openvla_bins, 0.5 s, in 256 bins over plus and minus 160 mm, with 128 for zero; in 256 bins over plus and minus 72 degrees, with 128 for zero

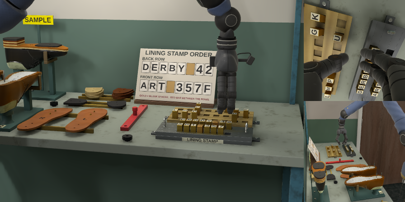R 225 13 1562, 0 97 25, -5 25 -97, 23, tips 0 -24 177, 15 22 178, -15 23 178. Base. Camera 1294, -1 -97 -25

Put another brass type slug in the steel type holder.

147 106 209 128 137 130 39 128 128 128 128 128 128 128 128 128 128 128 128
